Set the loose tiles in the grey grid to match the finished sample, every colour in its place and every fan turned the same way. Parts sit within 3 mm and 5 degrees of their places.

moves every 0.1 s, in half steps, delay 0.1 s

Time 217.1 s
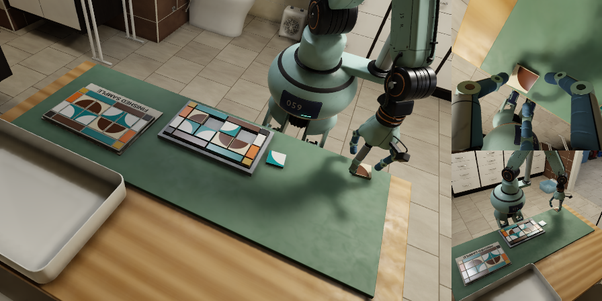C546 R608654397500600500404500528069t500457646i537521646m464521646e594524450

R501524497
R501518497t500505500i496498500
Rt500505500i496498500m504498500
R500500500t500505500i496497500m504498500
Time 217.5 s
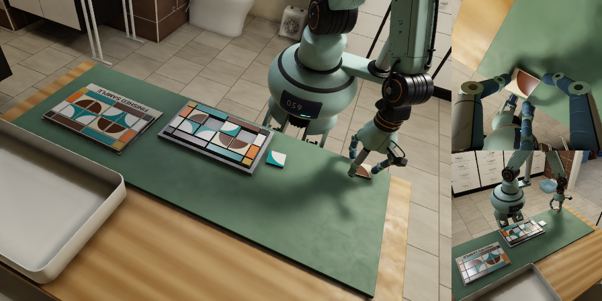C546 R608658396500600500404500528059t500463647i533519647m468518646e594526448

Rt500505500i496497500m504498500
R500500500500502500500t500505500i496497500m504498500
Rt500505500i496498500m504498500
Rt500505500i496498500m504498500
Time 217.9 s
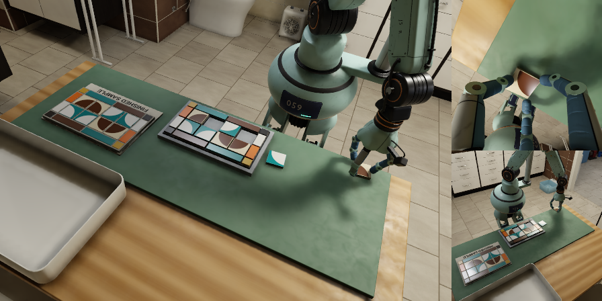C546 R608657396500600500404500529048t500468647i528516647m472516646e594526448

Rt500505500i496498500m504498500
Rt500505500i496498500m504498500
Rt500501500i499499500m499500500
Rt500505498i494497498m506496498
Rt500510496i488493495m511493495
Rt500514495i484491493m516491493
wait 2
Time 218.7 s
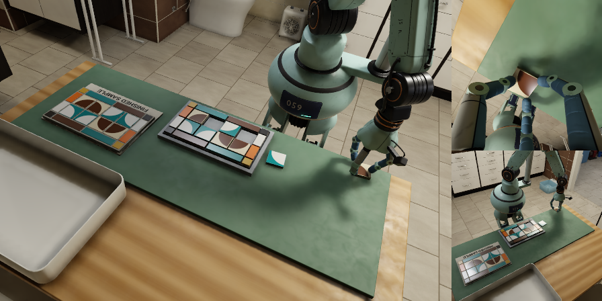C546 R608657396500600500404500529044t500470647i525515647m474515647e594526448

R500500500
R500496500
R500492500
R500488500
R500486500
R500482500
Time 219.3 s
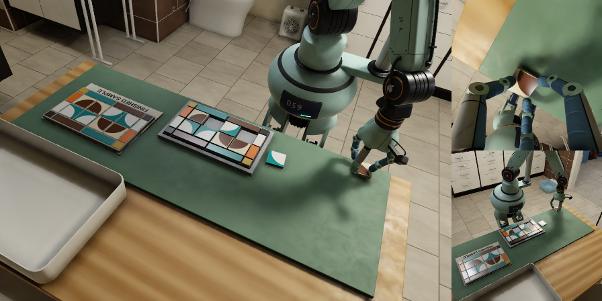C546 R608655396500600500404500529044t500470647i525515647m474515647e594525449

R500480500
R498478501
R487470506
R470464509
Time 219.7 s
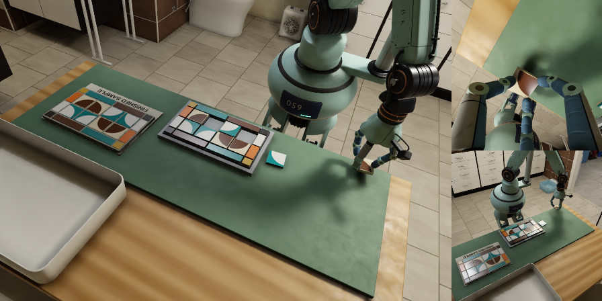C546 R608651396500600500404500529044t500470647i525515647m474515647e593522453

R445476518500502500500
R421492525499504503500
R400500532499504503500
R390500535499504503500
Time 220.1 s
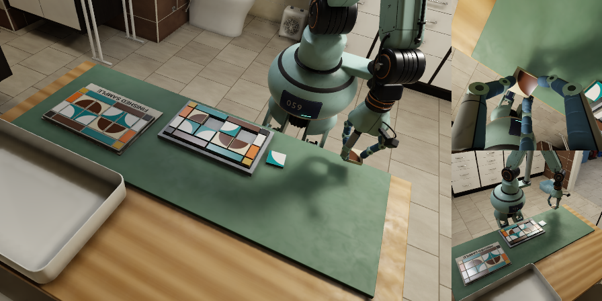C546 R594647401499600499405499531044t500470647i525515647m474515647e587519460

R385500538498506504500
R385500538499504506500
R385500538500504504500
R383498539500504504500
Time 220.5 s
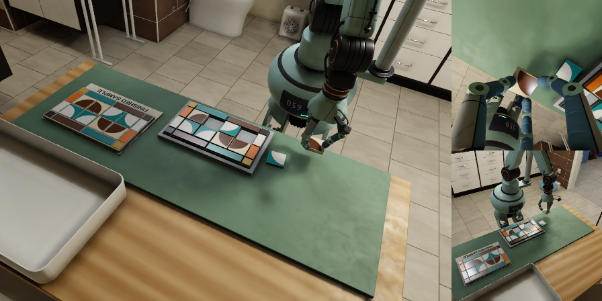C546 R569647409498600498406498534044t500470647i525515647m474515647e580517465

R385500538499504506500
R383500539499504506500
R387500537500504504500
R382500538500506504500
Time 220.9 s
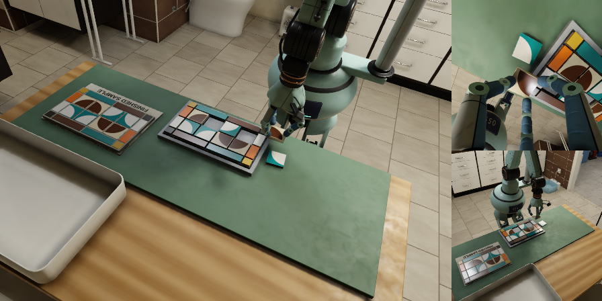C546 R544647417496600497407497537044t500470647i525515647m474515647e573517467

R381500536499506506500
R384500537
R396500534500504504500
R410502530500504504500
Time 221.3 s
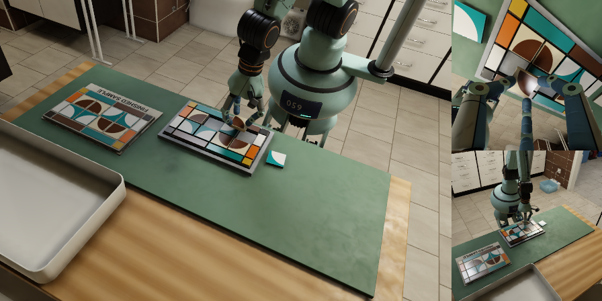C546 R519647425494600496408496540044t500470647i525515647m474515647e564520467

R433510521
R458518512499502503500
R482512504
hold
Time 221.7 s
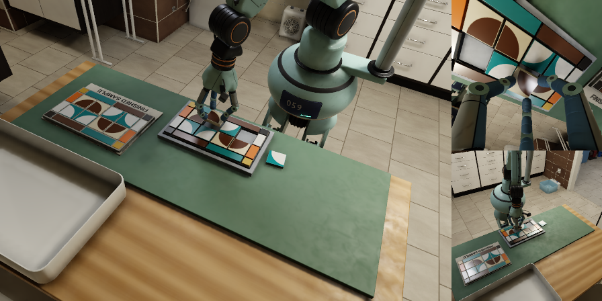C546 R507649429493600496409495542044t500470647i525515647m474515647e559522467

R500500500
hold
R500502500
R500510500
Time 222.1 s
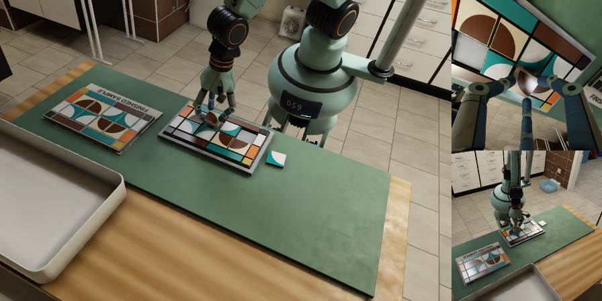C546 R506649429492600496409494542044t500470647i525515647m474515647e558523466

R500516500499500503500
R500516500
R500512500
R503506501
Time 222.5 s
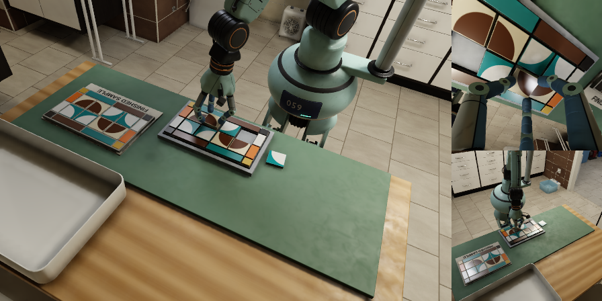C546 R506652429491599496409493542044t500470647i525515647m474515647e557523465

R506502501501500497500
R503502501504498491500
R496504500505498485500
R496504500504500488500
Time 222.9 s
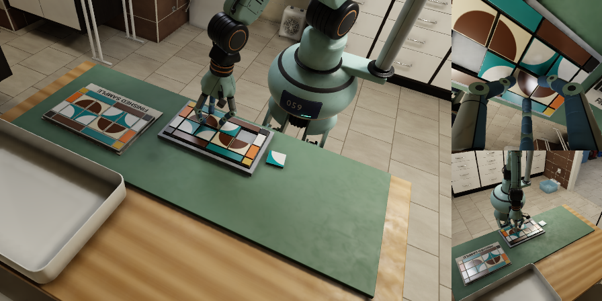C546 R506653429495600498409497541044t500470647i525515647m474515647e555525464

hold
hold
hold
Rt500509497i489494496m511493496
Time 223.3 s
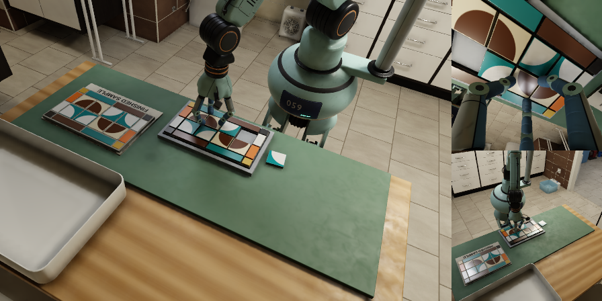C546 R506654429499600499409499541044t500470647i525515647m474515647e554526464

Rt500499499i499499499m501499499
Rt500493500i506503500m495503500
Rt500492500i507504500m493504500
Ri507504500
Ri503502500m497502500
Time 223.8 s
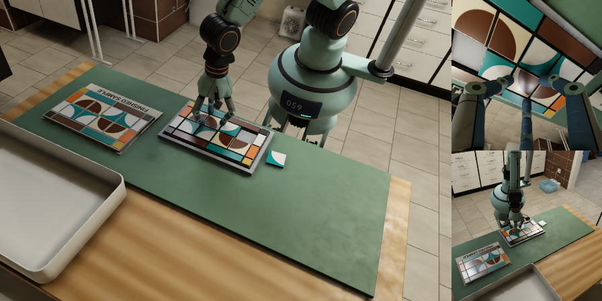C546 R506653429499600499409499541055t500464647i530517647m470518647e554526464

hold
R500498500
R500494500
R500490500
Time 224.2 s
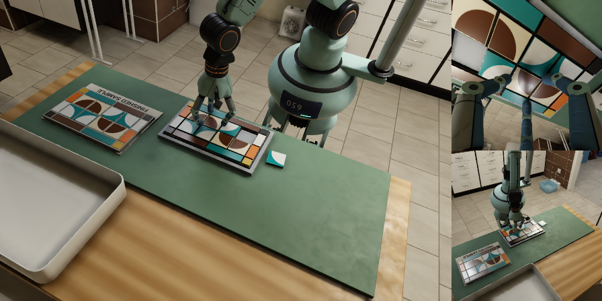C546 R506653429499600499409499541059t500462647i532519647m468519647e554526464

R500480500
R500474500
R500480500
hold
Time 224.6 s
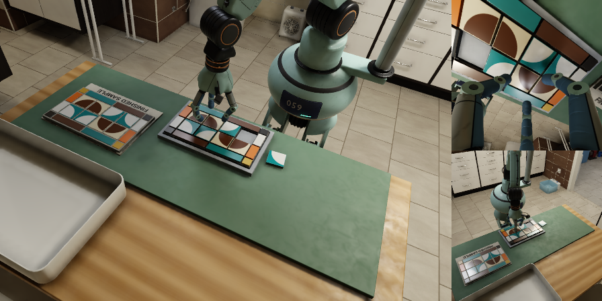C546 R506648429499600499409499541059t500462647i532519647m468519647e557524466

hold
hold
R508502495500490500500m499500500
R519502486500476500500
R539502471500454500500
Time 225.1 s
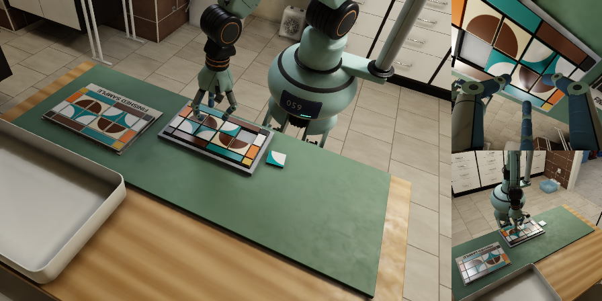C546 R507649429499600499408499539059t500462647i532519647m468519647e557524465

R556502461500434500500
R571502451500422500500
R577504445500420500500
R578504444502420499500
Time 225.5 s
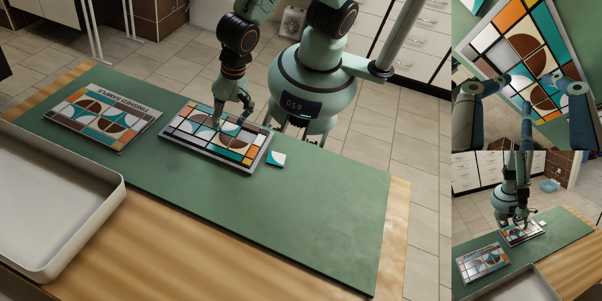C546 R518649421499600499400499494059t500462647i532519647m467519647e562523463

R580504443502418499500
R578504444500420500500
R579504446502420499500
R574506449502422499500
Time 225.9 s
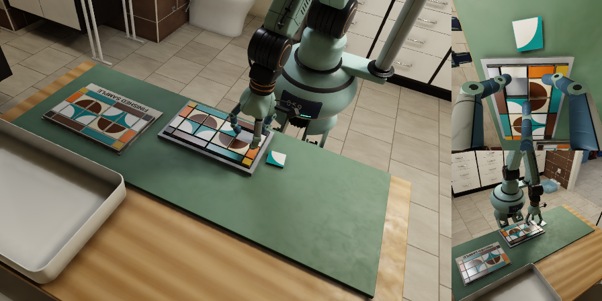C546 R535650409499600499422499438059t500462647i532519647m467519647e568523459

R562508457501428497500
R545518467499444498500
R526526481499466498500
R511518491499484498500
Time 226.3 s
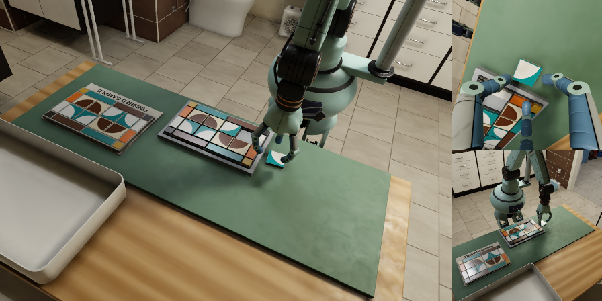C546 R550653399499600500466500406059t500462647i532519647m467519647e572526452

R503506498
hold
hold
R501512497
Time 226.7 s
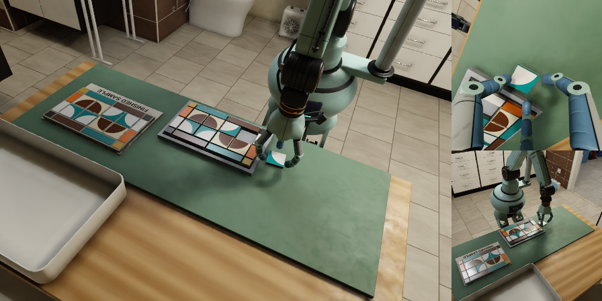C546 R551655398500600500470500405059t500462647i532519647m467519647e572526452

R502522499
R502516499
hold
R500502500
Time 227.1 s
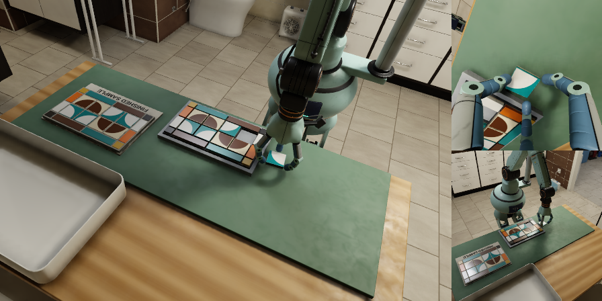C546 R551658398500600500470500405059t500462647i532519647m467519647e571527450

hold
hold
hold
Ri495497500m504498500
hold
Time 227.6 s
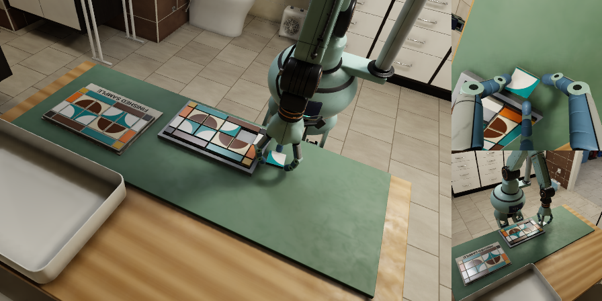C546 R551658398500600500470500405058t500462647i531518647m468518647e571527450

Rm504498500
Ri495497500m504498500
Ri495497500m504498500
Rm504498500
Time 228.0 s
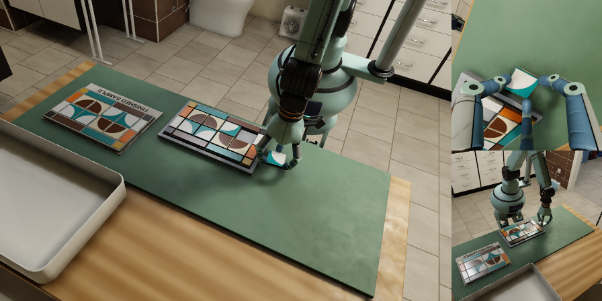C546 R551658398500600500470500405051t500462647i527516647m472516646e571527450

Ri495497500m504498500
Ri494497500m504497500
Rm504497500
Ri494497499m501500500
Rt500505499i493496497m506497498
Rt500510498i487493494m512494495
Rt500513496i482490491m517491492
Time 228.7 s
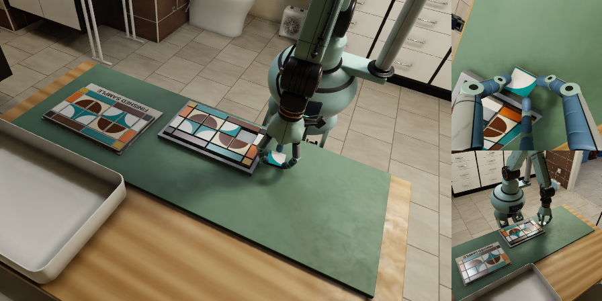C546 R551657398500600499470499405046t500463647i524513648m474514647e571527450

hold
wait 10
R501500502
R501496502
R500492500
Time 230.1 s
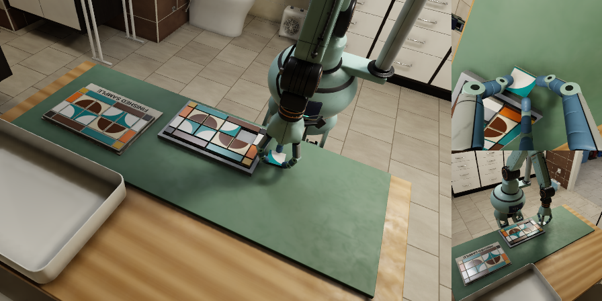C546 R551657398500600499470499405044t500466646i524512647m474513647e571527450

R500488500
R500484500
R500482500
R500480500
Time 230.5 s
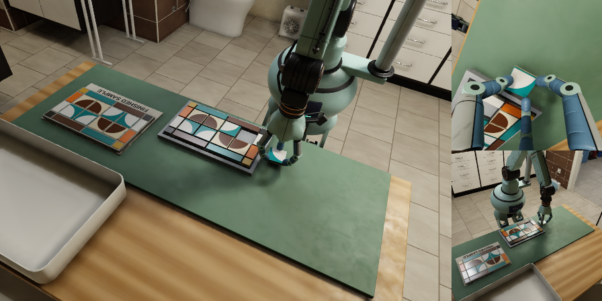C546 R551654398500600499470500405044t500466646i524512647m474513647e572526451

R498478501
R489470509500502500500
R477466519499504498500
R457476536496508498500
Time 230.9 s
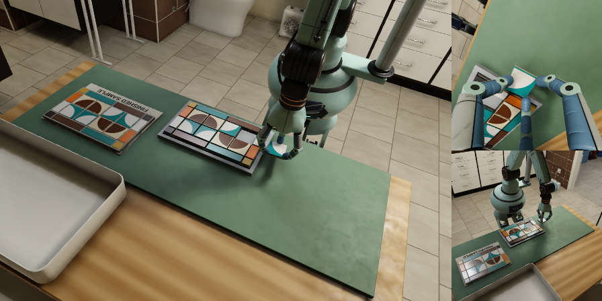C546 R549649399500600499469499405044t500466646i524512647m474513647e573524455

R437490551492512498500
R432498557492514498500
R433500556493512497500
R450510541494510499500
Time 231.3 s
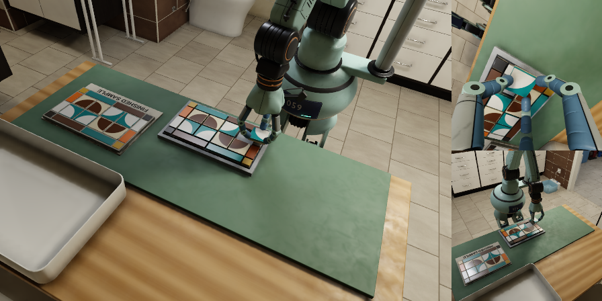C546 R535647411503600493460495409044t500466646i524512647m474513647e568520463

R466516526
R487512513500502500500
hold
hold
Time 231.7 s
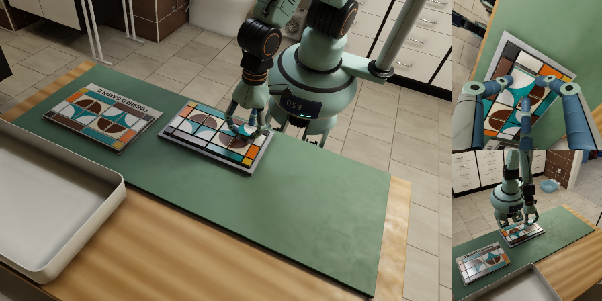C546 R530649415503600491457493410044t500466646i524512647m474513647e566521464

hold
R501510497499500498500
R499520498498500497500
R500518500
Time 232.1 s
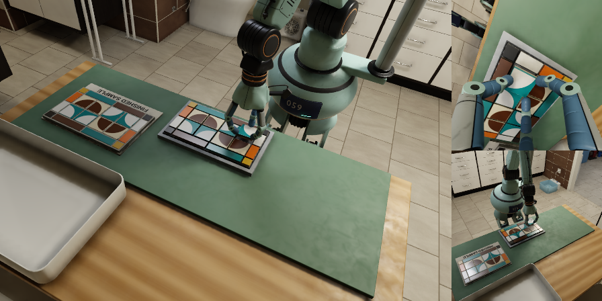C546 R530650414503600491457493410044t500466646i524512647m474513647e566521463

R501512502
R500506504
R499502506
R500502500508500502500
